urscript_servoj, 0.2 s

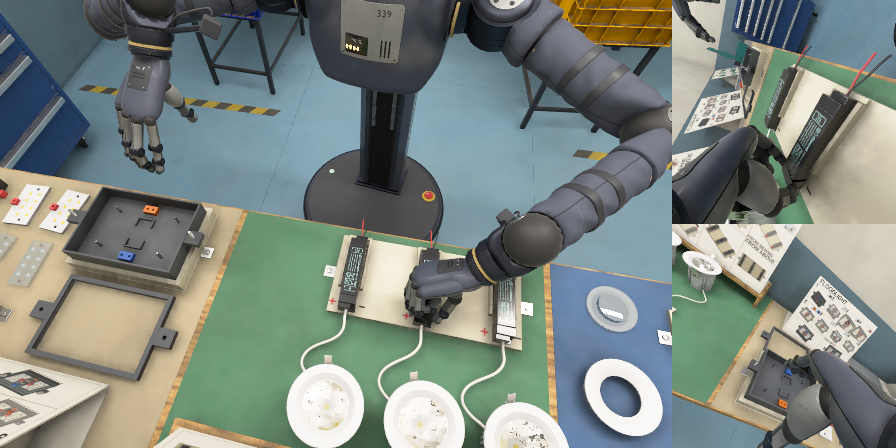R joints 80 59 -51 126 70 -100 57, 473 -239 206, 0 0 -100, 100 0 0, 96, tips 15 -12 123, 21 106 124, 4 106 125, -13 107 122, -28 104 102. L joints 65 63 -68 101 97 -50 -68, 571 241 37, 48 2 -88, -3 100 0, 14, tips 15 -26 124, 15 -66 125, 6 -44 70, -9 -40 63, -21 -39 56. Torso joints 571. Camera 805 194 698, -46 -20 -86, -34 94 -4
servoj([1.3994, 1.0345, -0.8872, 2.1984, 1.2254, -1.7476, 0.9952]) # right
rq_move(0) # right
set_thumb([0.015, -0.012, 0.123]) # right
set_index([0.021, 0.106, 0.124]) # right
set_middle([0.004, 0.106, 0.125]) # right
set_ring([-0.013, 0.107, 0.122]) # right
set_little([-0.028, 0.104, 0.102]) # right
servoj([1.1423, 1.0955, -1.1856, 1.7690, 1.6973, -0.8707, -1.1922]) # left
rq_move(218) # left
set_thumb([0.015, -0.026, 0.124]) # left
set_index([0.015, -0.066, 0.125]) # left
set_middle([0.006, -0.044, 0.070]) # left
set_ring([-0.009, -0.040, 0.063]) # left
set_little([-0.021, -0.039, 0.056]) # left
set_torso([0.571])

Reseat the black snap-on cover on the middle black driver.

servoj([1.3999, 1.0338, -0.8873, 2.1988, 1.2254, -1.7484, 0.9960]) # right
servoj([1.1419, 1.0979, -1.1861, 1.7732, 1.6929, -0.8673, -1.1843]) # left
rq_move(255) # left
set_thumb([0.018, -0.051, 0.115]) # left
set_index([0.020, -0.040, 0.115]) # left
set_middle([0.006, -0.044, 0.068]) # left
set_ring([-0.009, -0.040, 0.060]) # left
set_little([-0.020, -0.039, 0.054]) # left
